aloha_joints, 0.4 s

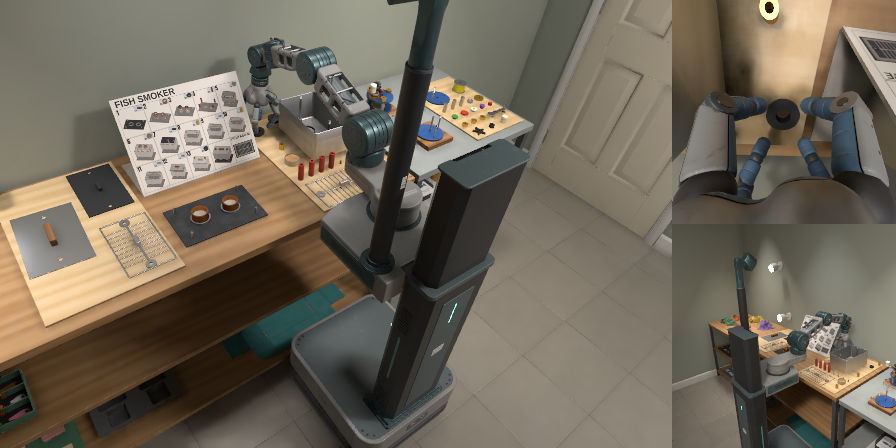R joints 4 -7 62 51 -7 64 -42, 760 37 58, 4 6 -100, 62 78 7, 66, tips 0 -43 157, 42 0 158, 0 42 157, -42 0 158. Torso joints 594. Base. Camera -636 827 1063, 55 -48 -68, -59 -80 9
[0.074, -0.121, 1.076, 0.896, -0.129, 1.125, -0.730, 0.41, 0.000, -0.043, 0.157, 0.042, 0.000, 0.158, 0.000, 0.042, 0.157, -0.042, 0.000, 0.158, 0.594, 0.000, 0.000, 0.000]

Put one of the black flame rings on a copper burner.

[0.075, -0.123, 1.089, 0.901, -0.122, 1.105, -0.734, 0.41, 0.000, -0.043, 0.157, 0.043, 0.000, 0.157, 0.000, 0.042, 0.157, -0.042, 0.000, 0.157, 0.594, 0.000, 0.000, 0.000]
